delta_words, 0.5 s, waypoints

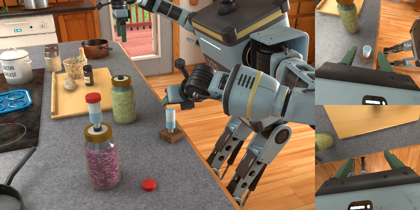R -170 329 1314, -1 100 0, -30 -1 95, 94. L 41 434 860, -30 63 72, 95 10 30, 62. Base. Camera 592, -2 46 89, 100 3 0

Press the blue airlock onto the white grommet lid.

R right 0 L right 15 down 75 near 15 tipaway 6 ccw 12 tipright 4 B500500500
